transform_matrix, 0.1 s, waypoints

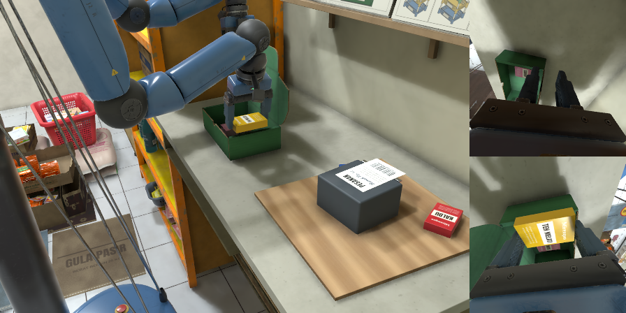R 470 -115 973, 4 27 -96, -99 16 0, 84. L 613 150 1042, -10 -20 -97, 98 -16 -7, 31. Base. Camera -18 -949 1401, 41 77 -48, 86 -50 -6
right matrix: -0.156 -0.987 0.043 0.470 -0.949 0.162 0.269 -0.115 -0.272 0.001 -0.962 0.973; gripper: 0.084
left matrix: 0.143 0.985 -0.099 0.613 0.967 -0.160 -0.200 0.150 -0.213 -0.067 -0.975 1.042; gripper: 0.031
base: 0.000 0.000 0.000

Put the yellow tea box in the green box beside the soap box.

right matrix: -0.171 -0.984 0.050 0.488 -0.946 0.178 0.272 -0.066 -0.277 -0.001 -0.961 0.960
left matrix: 0.143 0.985 -0.099 0.613 0.966 -0.160 -0.201 0.151 -0.214 -0.067 -0.975 1.042
base: 0.000 0.000 -0.001
